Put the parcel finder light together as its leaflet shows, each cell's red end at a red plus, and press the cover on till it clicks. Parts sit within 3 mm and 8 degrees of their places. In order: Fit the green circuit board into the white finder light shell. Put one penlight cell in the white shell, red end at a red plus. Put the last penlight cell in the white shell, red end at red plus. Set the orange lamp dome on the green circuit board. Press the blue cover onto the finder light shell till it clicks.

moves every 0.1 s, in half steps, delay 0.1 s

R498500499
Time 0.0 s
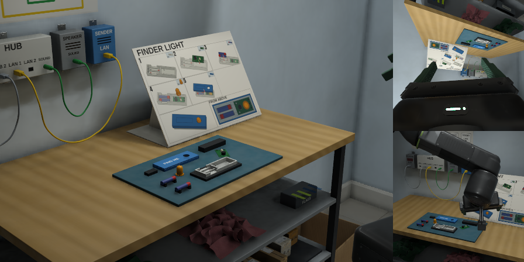C520 R618584591430560540461515409110e625487504

R476502500512490489500
R442508503526472473500
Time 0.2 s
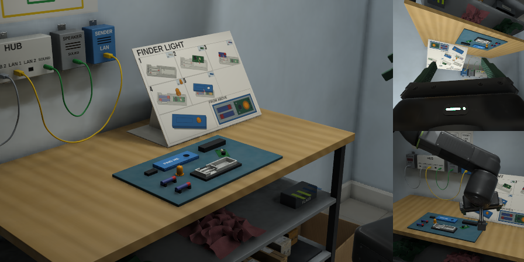C520 R618584591431560540462517409110e625487504

R410514503540456458500
R388516506549444450500
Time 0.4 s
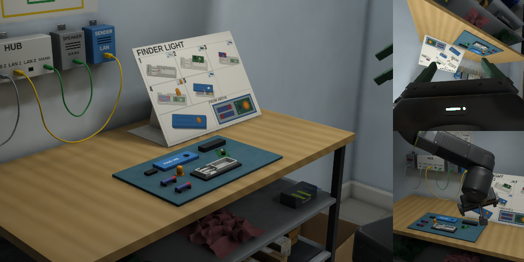C520 R607586592435566538484537409110e622487501

R380516507552438447500
R378518506550434446500
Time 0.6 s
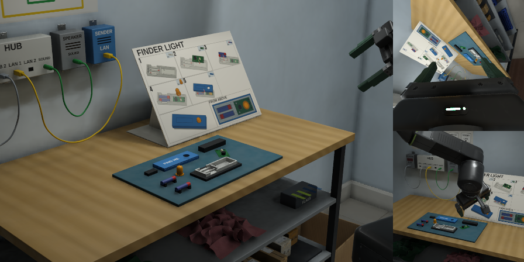C520 R597587592439570537507551414110e621487499

R378518506546430447500
R380518507545428449500
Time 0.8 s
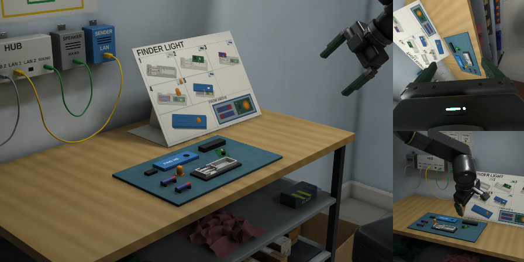C520 R583589593445576535539561431110e619487499

R379518508542426449500
R377516507538424451500
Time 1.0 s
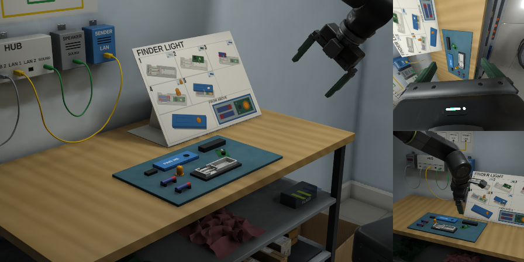C520 R566592594453582533574557464110e614487504

R377518507534420452500
R380518507532418454500
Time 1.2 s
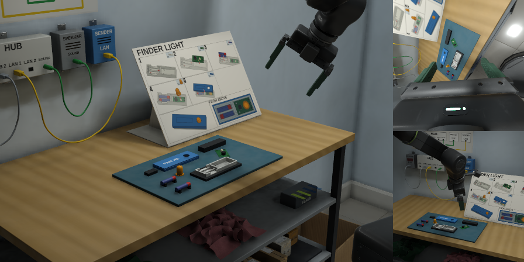C520 R553594595459586530590544496110e607489509

R380518507529418454500
R380518507525418456500
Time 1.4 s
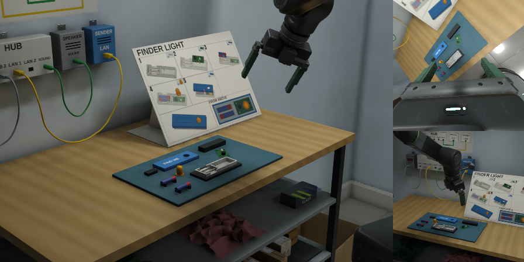C520 R542596596464589528593530522110e603490512

R394516506520424462500
R414512505513438469500
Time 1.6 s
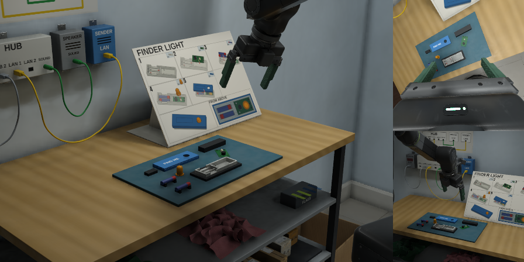C520 R529598597472592526585511552110e593493517

R446506501509460481500
R480502499504484493500
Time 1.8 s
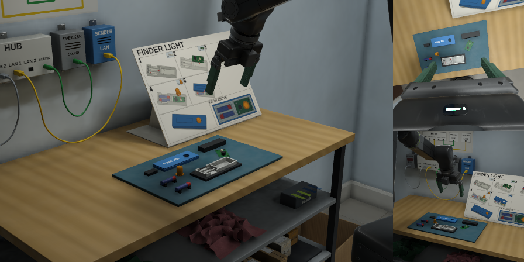C520 R519599598477594525571499571110e583497521

R501498498
hold
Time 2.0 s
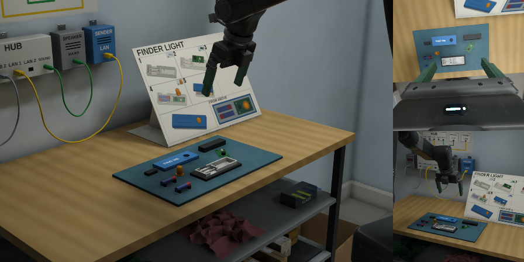C520 R519599597477594525570498572110e583497521

hold
hold
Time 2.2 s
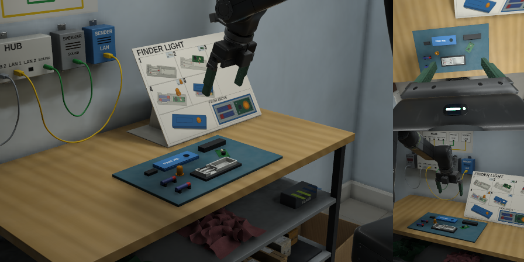C520 R519599598477594525570498571110e583497521

hold
R504496498
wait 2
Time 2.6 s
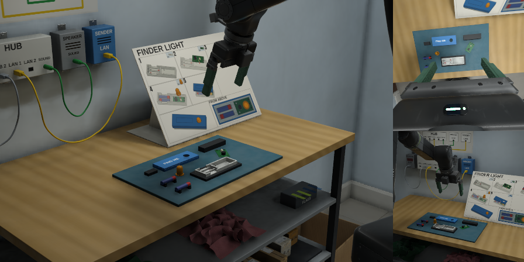C520 R519599598477594525570498571110e583497521

R503504500500500500460
R504526511500510500460
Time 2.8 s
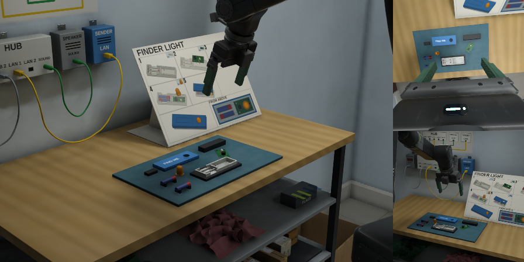C520 R519599598477594525570498571110e583497521

R505552525500522500460
R504574538498530499500
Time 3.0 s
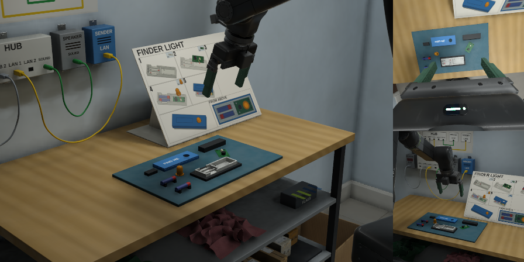C520 R520601599478594525572499569110e582498522

R504586544499534502500
R506590545500536503500
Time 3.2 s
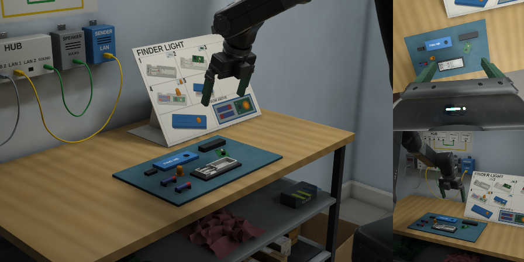C520 R520612604482595527582499558100e575504530

R506590542502538501460
R504588541502536501460
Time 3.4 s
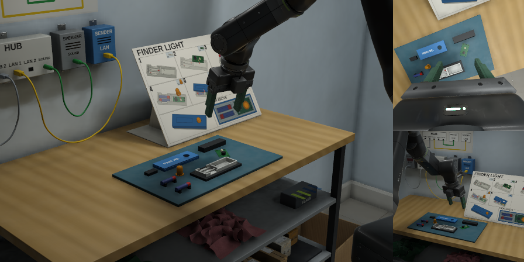C520 R521623609486594529589499545060e569510536

R504582541503534503470
R505570536503528503500
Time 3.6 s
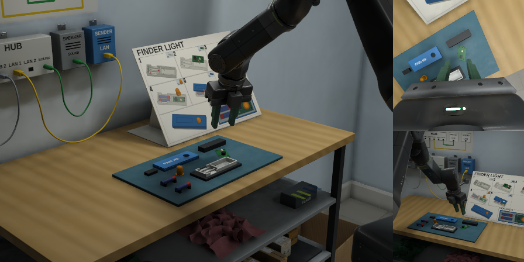C520 R521630613489594531593499536030e567513539

R505556525503520503500
R502530513502512501500
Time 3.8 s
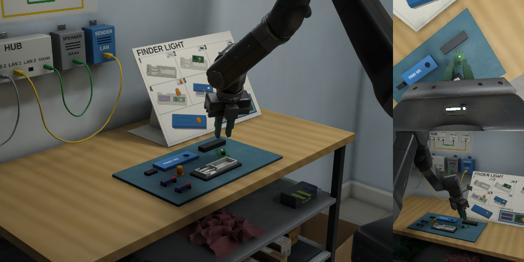C520 R521639617492594533597500525019e563519543

R502508501
hold
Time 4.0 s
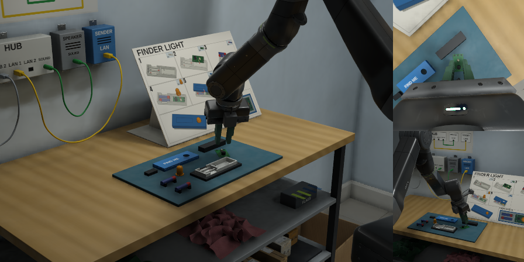C520 R521643619493594534598500520019e561522546

hold
R500514506
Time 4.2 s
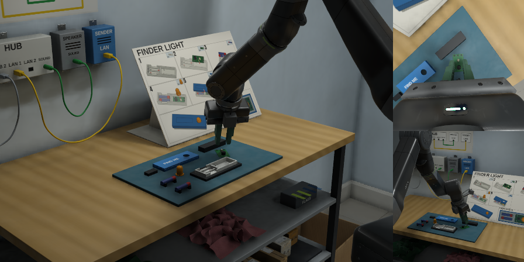C520 R521643619493594534598500520019e561522546

R499530510
R499530510
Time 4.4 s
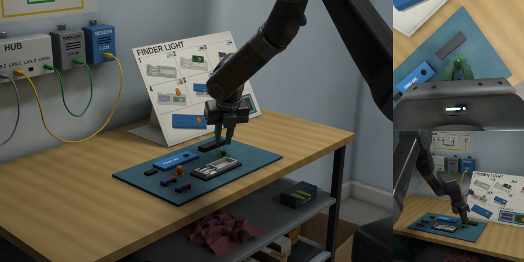C520 R521644619493594534598500520019e561523546

R499520507503500500500
hold
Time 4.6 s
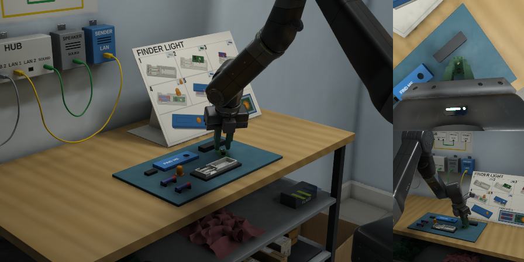C520 R521648621493594534598500520019e559525548

R501502498500500500500
hold
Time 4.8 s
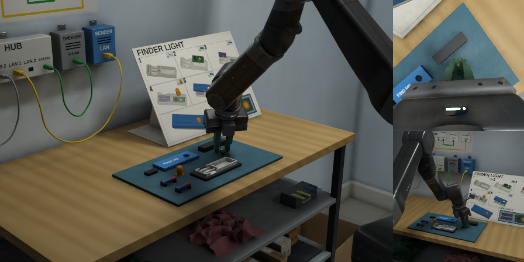C520 R521649621493593535598500520019e559526549

hold
R503498500500500500487
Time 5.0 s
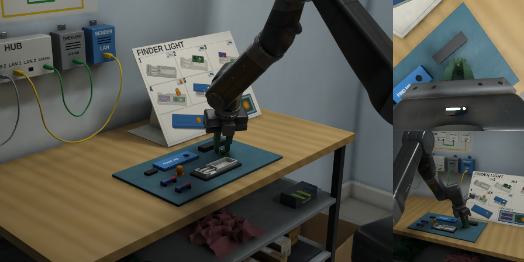C520 R521649621493594535598500520020e558527549

hold
hold
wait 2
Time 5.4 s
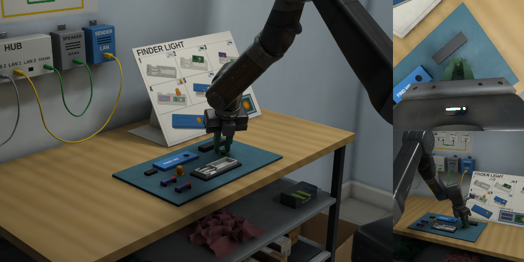C520 R521649621493594535598500520007e559526549

hold
R501496498500500500497
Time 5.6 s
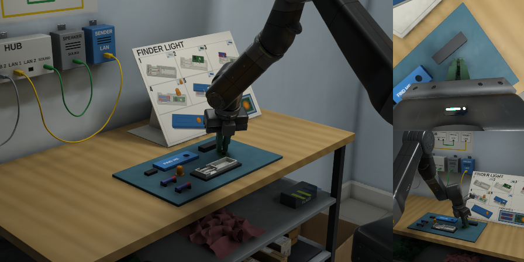C520 R521649621493594535598500520007e559526549

R501482498
R501468496500504500500
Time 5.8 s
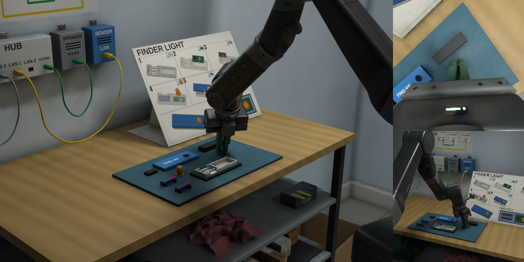C520 R521649621494594534598500520006e559526548

R503462479500522500500
R507466458500546500500
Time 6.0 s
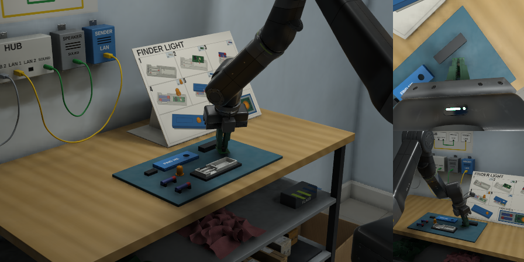C520 R521645620495594535599500516006e560523546

R507478443500564500500
R508494436500574500500
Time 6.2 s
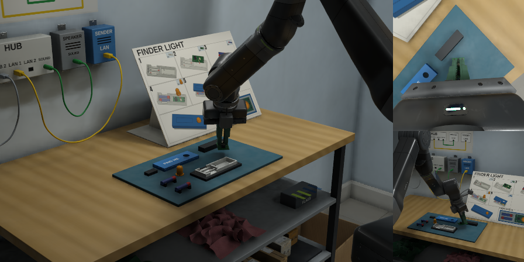C520 R522642615502594535600500495006e559521542

R510502434500576500500
R510504434500574500500
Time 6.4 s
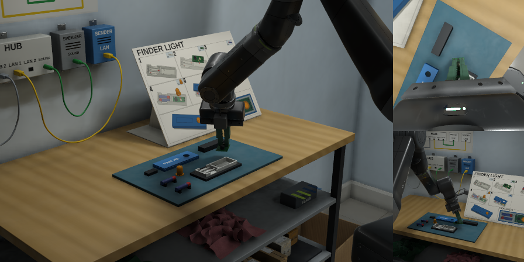C520 R522641609509594534597500474006e557521540

R509512444500562500500
R507520461500546500500
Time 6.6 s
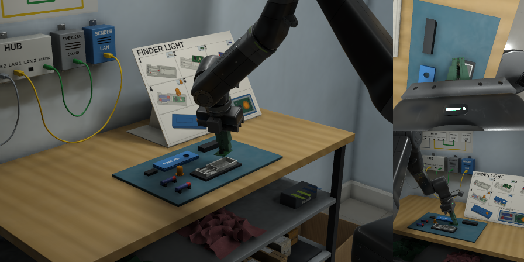C520 R523642600520594529582500443006e554522536

R504514480500524500500
hold
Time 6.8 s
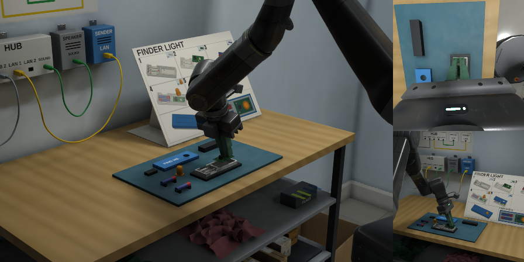C520 R523645597525593526573500431006e552523536

hold
R503498500
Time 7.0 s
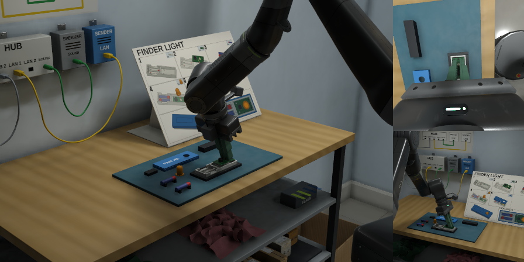C520 R523645597525593525572500431006e552523536

R503500500
R503502500
R504506501
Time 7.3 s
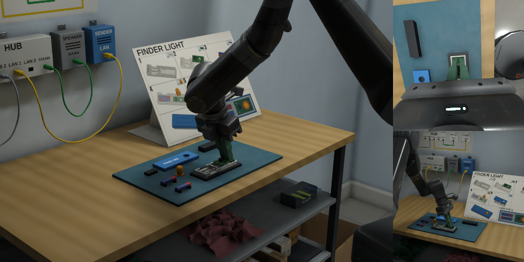C520 R523645597525593525572500431006e552523536

R504512501
R503516500
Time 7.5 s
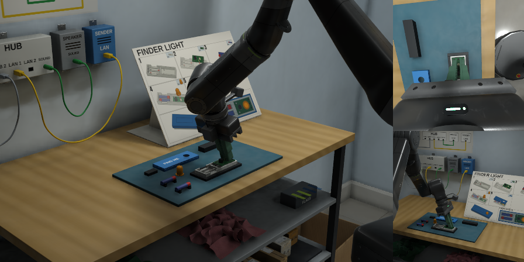C520 R524646597525593525572500431006e551524537

R501512498
R500512497
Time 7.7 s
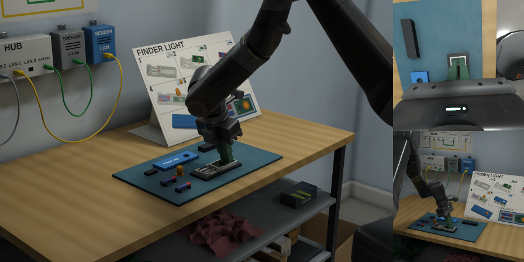C520 R524648597525594525572500431006e551525537

hold
R500508497499500502500
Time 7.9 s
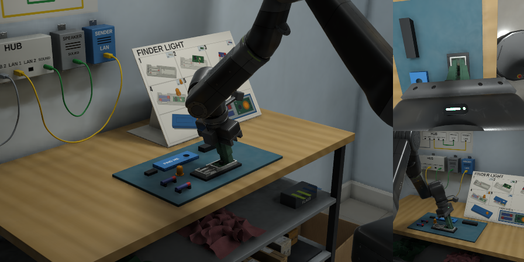C520 R524648597525593526572500431006e551525537

hold
hold
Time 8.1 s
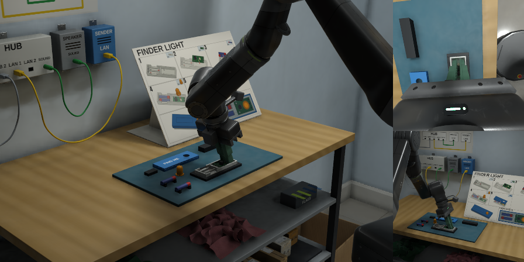C520 R524648597524594525572500431006e551525537

R498506496
hold
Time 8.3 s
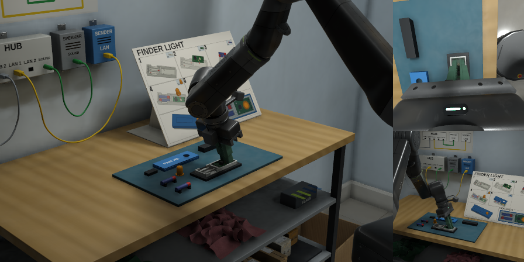C520 R524648597524594525572500431006e551525537

R500506497500500500500
R503502500
